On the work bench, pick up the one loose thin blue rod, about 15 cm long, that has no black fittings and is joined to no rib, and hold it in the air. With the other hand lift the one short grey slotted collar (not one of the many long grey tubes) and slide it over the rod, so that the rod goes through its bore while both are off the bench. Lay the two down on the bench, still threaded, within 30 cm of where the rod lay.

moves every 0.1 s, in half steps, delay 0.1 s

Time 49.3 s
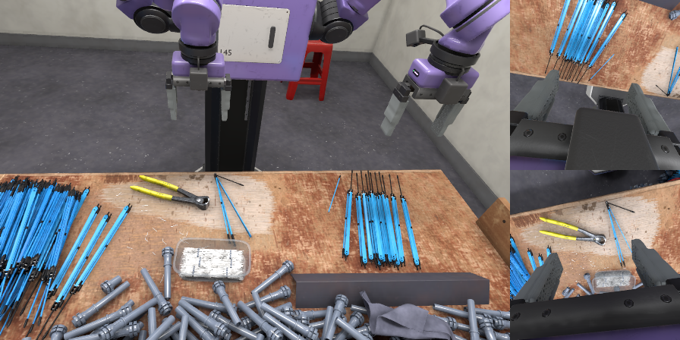C544 R481603393500600500599500512094e412524433 L584586371500600500401500488094e595520453

hold
R495504492498492501500 L499502503
R487512480497478502495 L499506506500502500496
R480520465494466501500 L498512508498504501500
R474526455492456503500 L497518511496506500497
R472528451490452504500 L497524514496506500500
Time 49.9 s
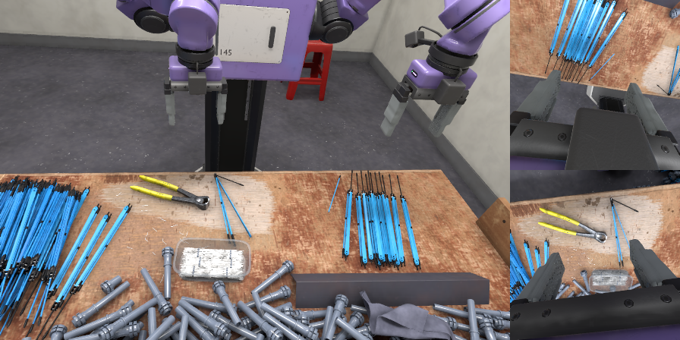C544 R480605389499600498597501523089e411526432 L584587372500600500401500489087e596520454

R471528450490450504495e473540476 L496530519496508500495
R471528450490448504500 L496536524494508501500
R470530448489448502500 L495542527494510501495
R469530446489448502500 L495546529491512501500
R472530447489448502495 L494548532491512501496
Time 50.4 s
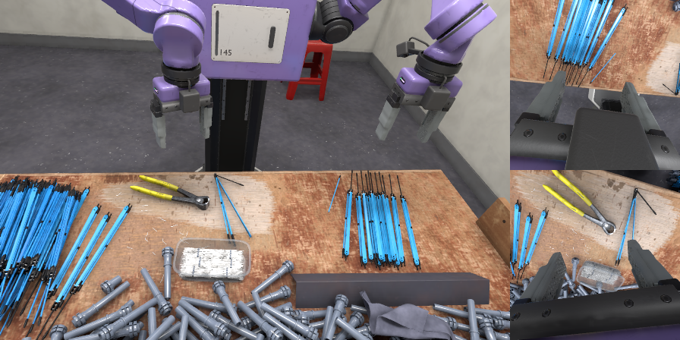C544 R474611380499600492584505554084e406533427 L583594376499600496400499495077e599519458

R472528447489448505500 L495550534491514501500
R473528449489448505500 L492550533492514503495
R472528447489448505500e475546487 L494550532492514503500e531510523
R470530448490448504495 L494550532492514503495e531512523
R470530448490448504500 L494550532491512501500e529512524
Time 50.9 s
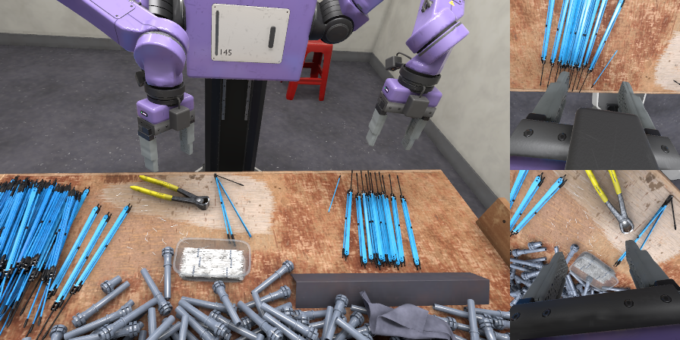C544 R469616369501599485560511579074e402541424 L582603382498599490400498504063e604520463

R470530448490448504500 L492550533491514501495
R473528449489448502500 L493550535491512501500
R473528449489450502495 L493550535491514501495
R473528449489448502500 L493550535492514503500
R471530450489448505500 L492550533494514501496
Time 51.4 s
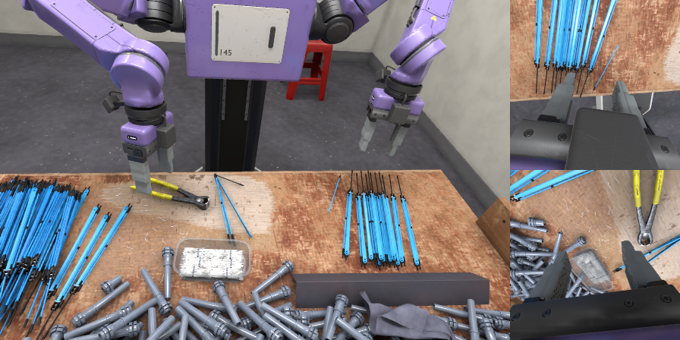C544 R463622359505598480529517594069e397549423 L581613388496599484401498513053e609522467

R473530449489448505500 L492550533492512503500
R473528449488448503495 L494550532491512501495
R473528449489448502500 L492550533491514501500e519512512
R471528450489448502500 L493550535491514501495e518514510
R471528450490448504500 L492550533491514501500e517514508
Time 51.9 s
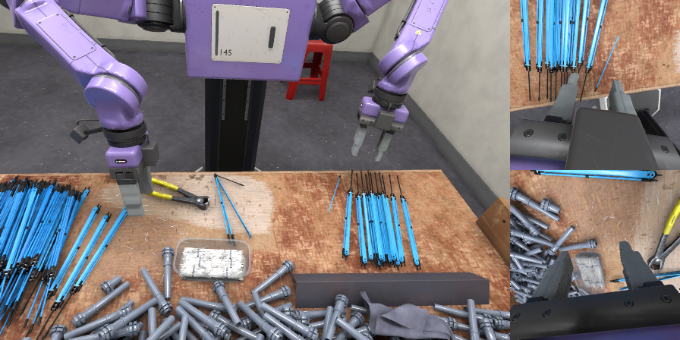C544 R458627350511597477495524597064e395556422 L580623394493598479402498522039e612524470

R471530450490448504495 L494550532491512501495
R474530450490448504500 L494550532491512501500
R474530450489448502500 L492550533492512503496
R474528450488448503500e501536490 L493550535494514501500
R473528449488448503496e504536488 L492548533494514501497
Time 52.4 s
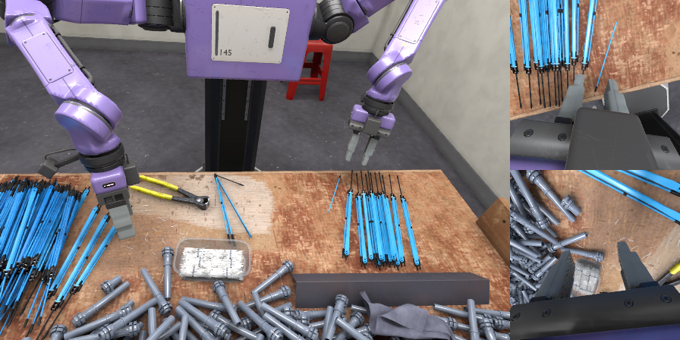C544 R452633340518595476461529587059e395562420 L579633401491596475405499530030e615526471

R472528451488448503500e506536487 L493544530494512501500
R472530451489448502497e511536484 L494538528494510501500
R472530451489448502500 L496534524494508501500
R472530451490448504500 L497528518496508500497
R475528452490452504500 L498522515496506500500
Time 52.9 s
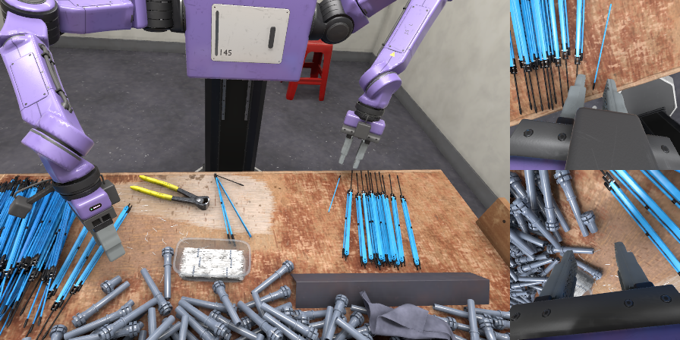C544 R447639330524594477433534567052e396569417 L578641406488595471407499537024e615526470

R475526457490456504500 L497516511
R483518468492466503500 L498512508
R488512481494478501497 L499506506500502500500
R495504492496488500497
R498502497
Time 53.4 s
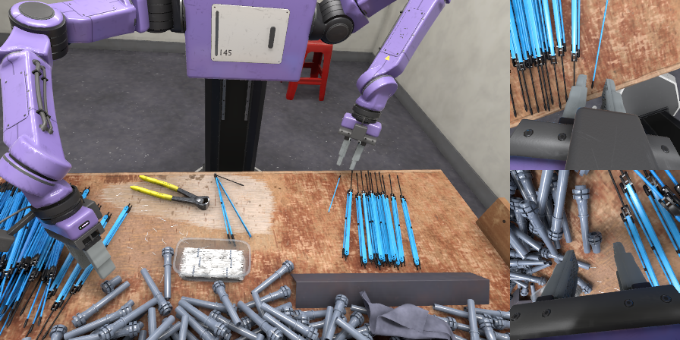C544 R443643324528594479419535547049e400574413 L577644408487595470408500539024e613526468

hold
R500500500500500500500
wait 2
R500502500500502500488 L500502500500500500495
R503512498500504500500 L497514499
R508526495500508500493 L495530496500500500492e503514467
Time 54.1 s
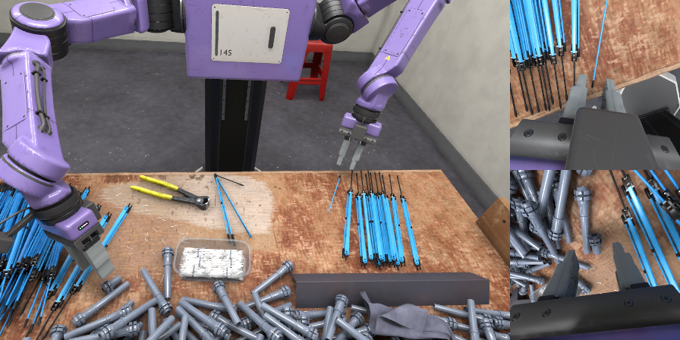C544 R443643323528593479418535546037e401574413 L577644408487595470408500540024e613526468

R514542492500510500500 L495548492e514532454
R517550489 L494560487e526550451
R517548489500506500500 L496556486e528554459
R513542490 L496546490e526548470
R509530492 L499532494e522536482
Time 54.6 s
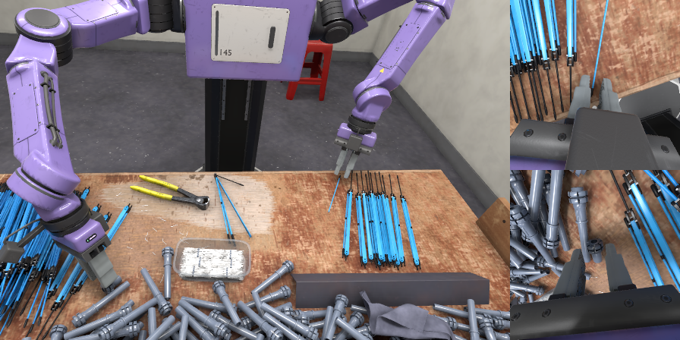C544 R445650322527594478421535550030e403577411 L576652406487595471408500540016e616532460

R506522494 L497522499e516526488
R503514498 Le507516493
L500506500
hold
hold
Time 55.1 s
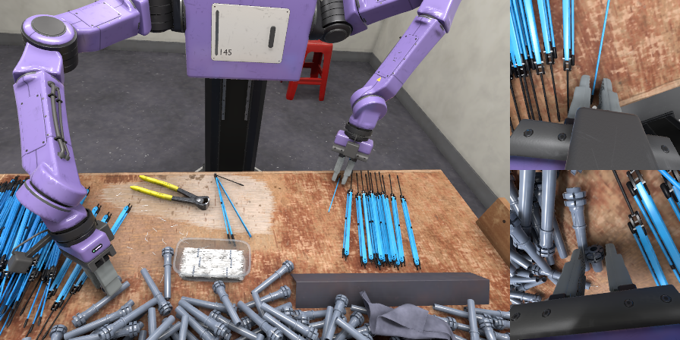C544 R447655321527593477421535550030e406579409 L576656406487595470408500540016e618537457

hold
L500502500
R500500500500500500490 L500500500500500500484
hold
hold
hold
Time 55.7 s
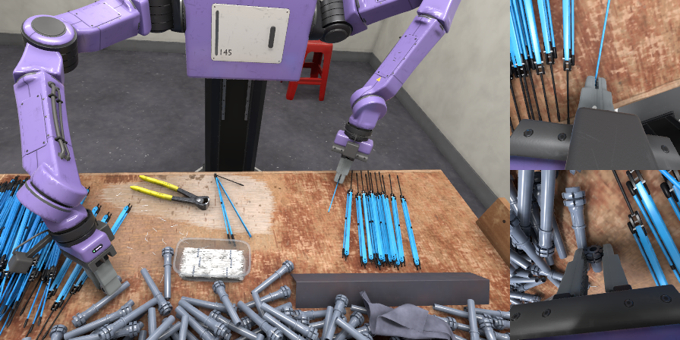C544 R447655321527593477421535550024e406579410 L576656406487595470408500540002e618537457

R500498500500500500495
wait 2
R500500500
L500496500
L500482500
L499464498
L493446493498502501500
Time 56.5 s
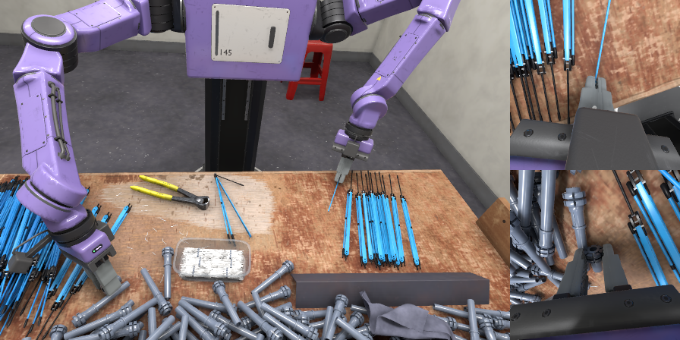C544 R447655321527593477421535550024e406579410 L576655406487595470408500540002e618536458

R498496501 L484436486498506501500
R497482502 L470440474497518502500
R494462506 L458452463495532503500
R499434513 L446464451494542506500
R508416521501502502500e472464520 L441472447494546506500
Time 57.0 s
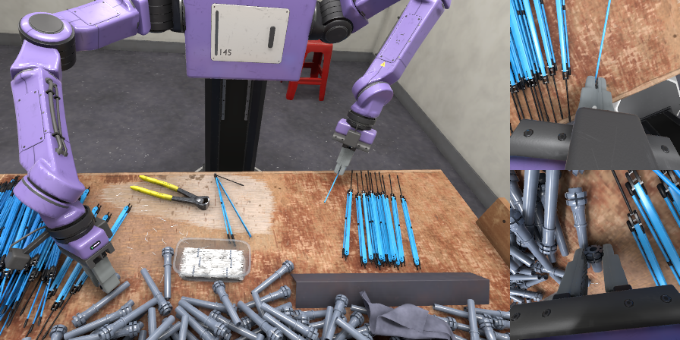C544 R446652321527593477421535550024e405578410 L571644401483594470413500549002e611527460

R535416537507508503500 L436476443493548507500
R564430550513514506500 L435478442493548507500
R594452559518520510500 L433478443493548507500
R611470565519522512500 L436480443493546507500
R623482569519524512500 L445482450493542507500
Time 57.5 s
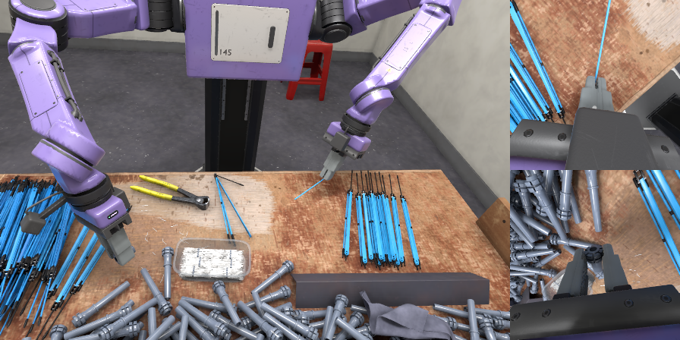C544 R456638329523595480424530558024e402570412 L559640391471592474432499574002e618537456

R624488571519524512500e563462472 L453486459494534506500
R624488571519524512500e572464472 L470490474496522505500
R624488571521524511500e581470471
R626488570521524511500e589470473
R627490571519524512500e596472476 L499500498
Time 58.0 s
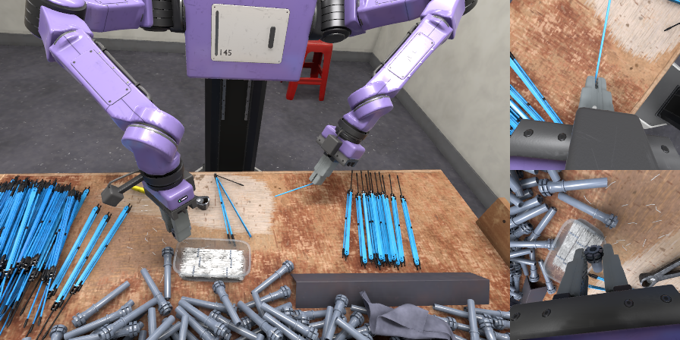C544 R480636342513599490433516572024e414562407 L551638384464590478447500585002e619544450

R629488570518524510500e602474479
R626490570518524510500e605478484
R621494568515520509500e601484489
R611496565511516507500e592492492
R592500556e571496496
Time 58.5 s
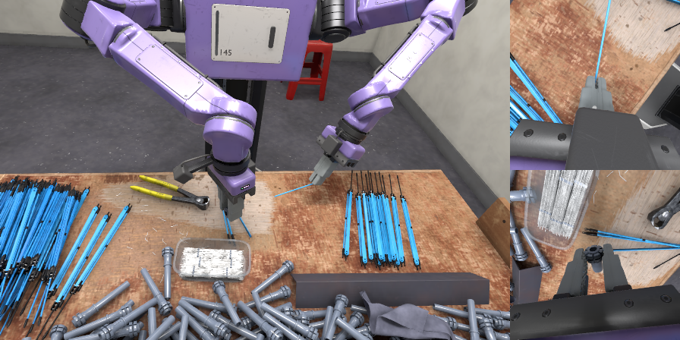C544 R504634355505600500444503583024e434557403 L551638384463590477447500585002e619544450

R569502542e549498500
R542502526502502499500e529498501
hold
hold
hold
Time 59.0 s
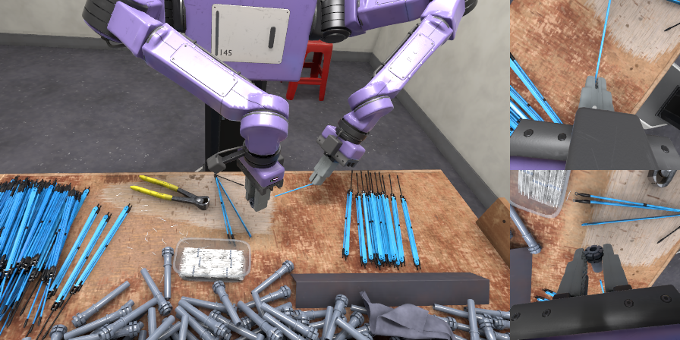C544 R515634362504600502447500585024e444556402 L551638384463590477447500585002e619544450

hold
R510502508
R520504513
R528506518
R528506518
R527504516
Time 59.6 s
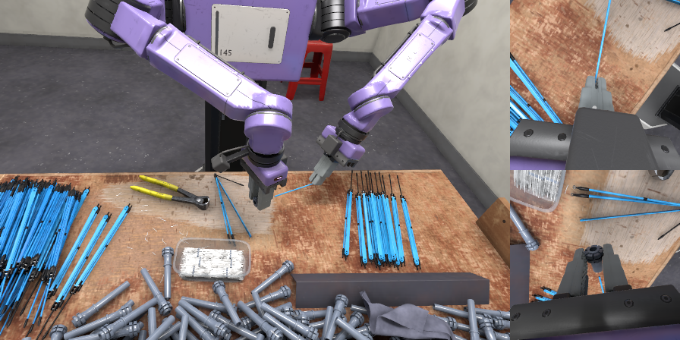C544 R518635363504600503447500585024e445556402 L551638384463590477447500585002e619544450

R527504516
R532504520
R539506525
R549506533
R556508536
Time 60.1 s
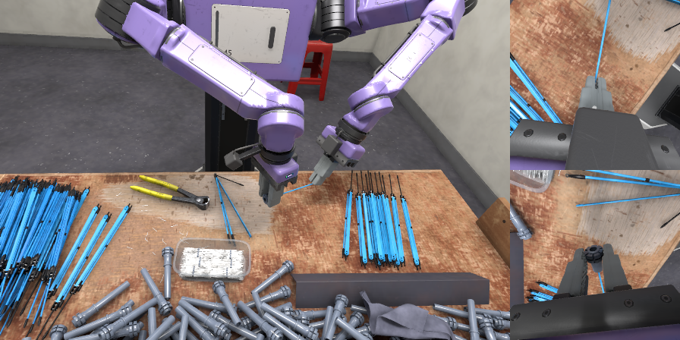C544 R523636367504600503447500585024e450556403 L551638384463590477447500585002e619544450

R559508538e545508505
R561508537e546508506
R554506534e541510505
R547506530
R532504520
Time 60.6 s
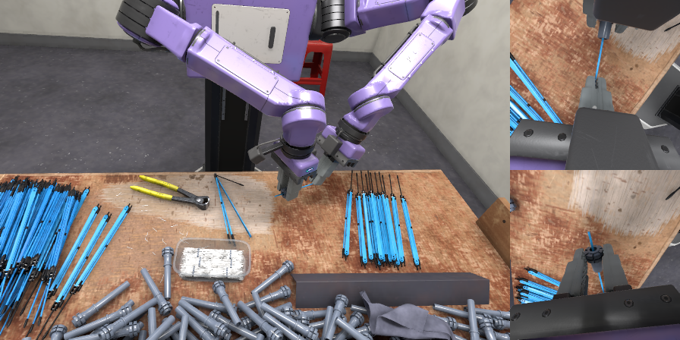C544 R535637374504600503447500585024e458557404 L551638384463590477447500585002e619544450

hold
hold
hold
hold
R498518501 L500516500
R498536501 L500536500
